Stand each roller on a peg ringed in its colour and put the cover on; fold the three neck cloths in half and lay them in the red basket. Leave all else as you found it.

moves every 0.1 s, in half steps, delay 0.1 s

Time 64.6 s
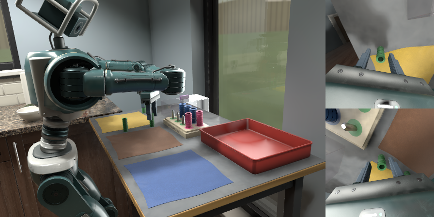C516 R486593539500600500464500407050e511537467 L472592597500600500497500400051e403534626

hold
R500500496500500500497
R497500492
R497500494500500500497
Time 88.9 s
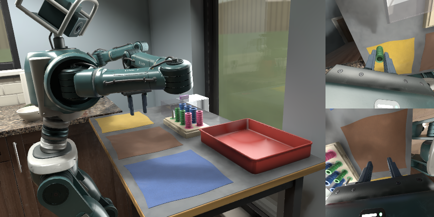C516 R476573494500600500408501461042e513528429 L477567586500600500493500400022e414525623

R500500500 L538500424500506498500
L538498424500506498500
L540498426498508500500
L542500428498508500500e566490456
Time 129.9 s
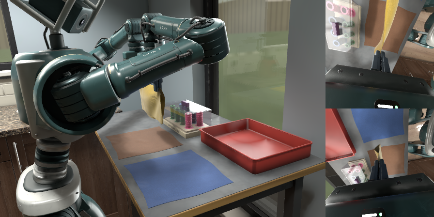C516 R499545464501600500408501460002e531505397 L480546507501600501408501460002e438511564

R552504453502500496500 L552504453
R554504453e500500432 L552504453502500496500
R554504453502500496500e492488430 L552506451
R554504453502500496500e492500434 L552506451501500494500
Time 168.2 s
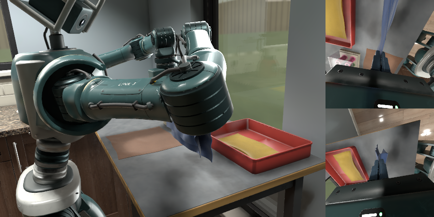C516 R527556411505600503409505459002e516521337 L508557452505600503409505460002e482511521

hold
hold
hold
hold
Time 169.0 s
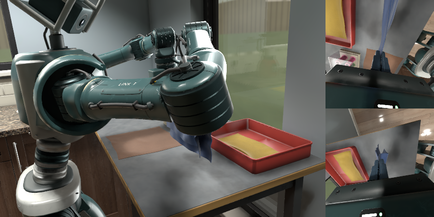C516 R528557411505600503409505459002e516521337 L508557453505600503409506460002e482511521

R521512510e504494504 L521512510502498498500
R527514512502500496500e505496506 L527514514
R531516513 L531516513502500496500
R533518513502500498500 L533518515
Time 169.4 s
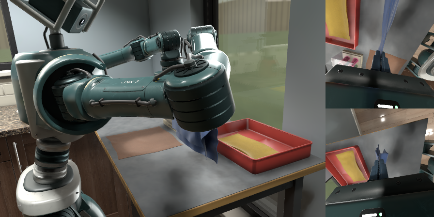C516 R533559413507600503409508459002e517521338 L514560455506600504409507459002e483512522

R533516515502500496500 L533516515502500496500
R531516515 L531516515502500496500
R531516513502500496500 L531516515502500496500
R531516513502500496500 L531516515502500496500
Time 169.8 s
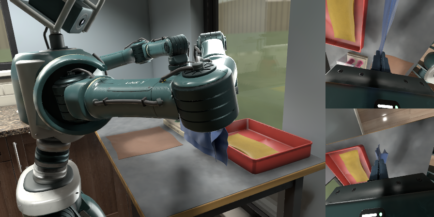C516 R540563416508600504409509459002e519522341 L521563458509600505409510460002e483514522

R531516515502500496500 L531516513502500496500
R533516515 L533516513502500496500
R531518513502500496500 L531518513502500496500
R529522511 L527520514
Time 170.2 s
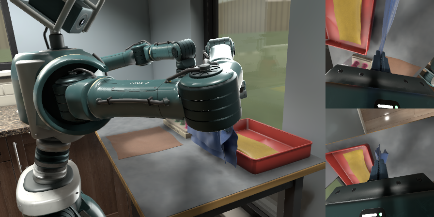C516 R547567420511599505409512459002e522524344 L528567461511599506409513460002e483516522

R523526510 L523524512502500498500
R510530505502500498500 L512532505
R500534500 L500536500
R487532493 L488532495
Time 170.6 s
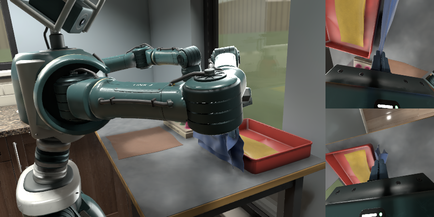C516 R551573421513599506410514459002e523526346 L532573463512599506410514460002e484520522

R479528492 L479528492e500506502
R475528490 L475526488
R475526488 L475524488
R475526488 L475526488
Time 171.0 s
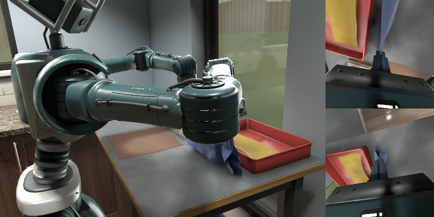C516 R546579419513599506410514459002e521528343 L527579461513599507410514460002e484522523

R475526488 L475526488
R475526488 L473526488
R475526488 L473526488
R475524488 L475526490
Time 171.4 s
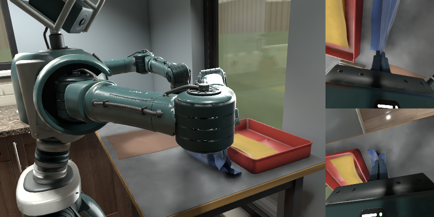C516 R540585417512599506410514459002e519530340 L521585459513599507410514460002e484525523

R475524488 L475526488
R475526488 L475526488
R475526488 L475524488
R473526488498500500500 L473524488
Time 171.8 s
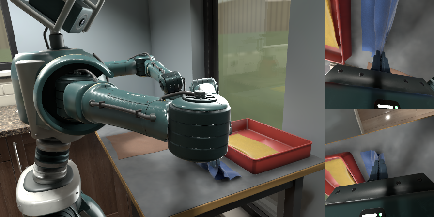C516 R535591414512599506410514459002e516532337 L516591456513599507410514460002e484528523

R475524488 L473524488
R475522488 L475522490
R477520488 L477520490
R481516492 L481516492
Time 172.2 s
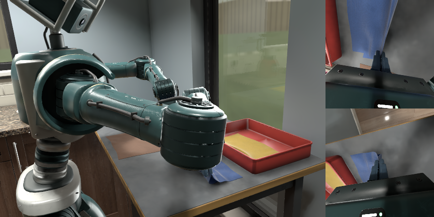C516 R529596411512599506410514459002e514534334 L510596454513599507410514460002e485531522

R485512493 L485512493e502500496
R492508495 L490508495
R494506497 L494506497
hold
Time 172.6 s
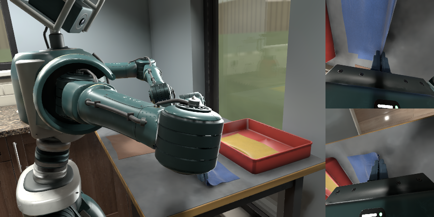C516 R526598410512599506410514459002e512534333 L507598452513599507410514460002e485532521

hold
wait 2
R500500500500500498523 L500500500500500500523
hold
R500500500
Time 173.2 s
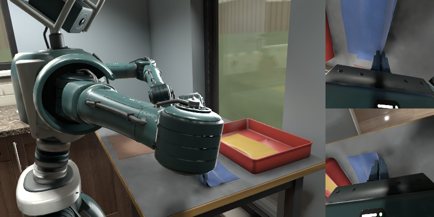C516 R526598410513599506410514459009e512534333 L507599452512599507410514460005e485532521

hold
hold
hold
R498498500500500502527 L498498500500500500533
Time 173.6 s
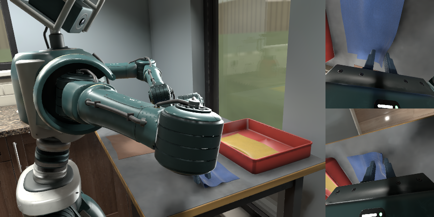C516 R526598410513599506410514459025e512534333 L507599452512599507410514460025e485532521

R492494497498500504500 L490494495498500502500
R487490493499500506500 L481490492497500506500
R490492495498500504500 L483492493
hold
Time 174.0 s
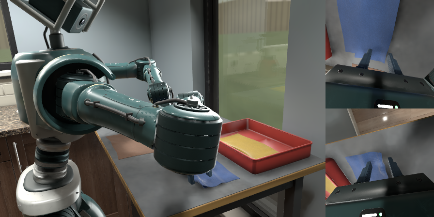C516 R524597409510599505409511459051e512534332 L504597451510599505409511460049e485532521

hold
hold
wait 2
L500504500
L500508500
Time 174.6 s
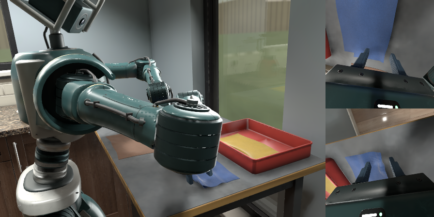C516 R524597409510599504409511459052e512534332 L504597451510599505409511460058e485532521

L500514500
L500516500
L500514500
L500512500
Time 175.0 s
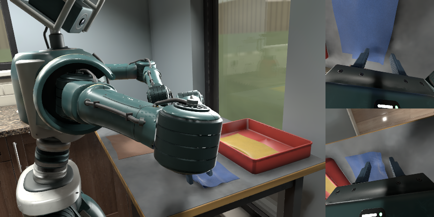C516 R524597409510599504409511459052e512534332 L504600451510599505409511460058e485533521

L500510500
L500508500
L500510500
hold
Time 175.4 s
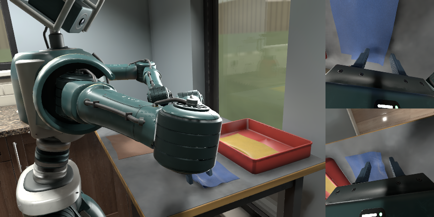C516 R524597409510599504409511459052e512534332 L504601451509599505409511460058e485534521

hold
R500500500 L500508500500500498492
hold
hold
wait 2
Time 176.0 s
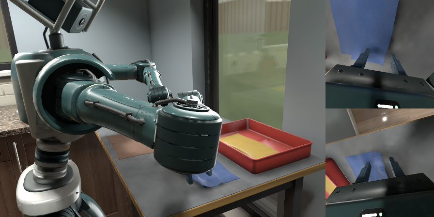C516 R524597409510599504409511459052e512534332 L504601451509599504409510460058e485534521

hold
hold
L506508503502500498500
L506508503502500498491
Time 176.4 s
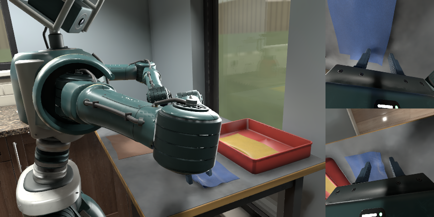C516 R524597409510599504409511459052e512534332 L503601451509600504409510460051e485534521

hold
hold
hold
L508506505502498496492
hold
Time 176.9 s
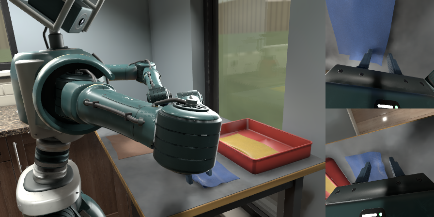C516 R524597409510599505409511459052e512534332 L503601450508600504409509460042e485535520

hold
hold
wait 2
L508494505
L508484505502500498523
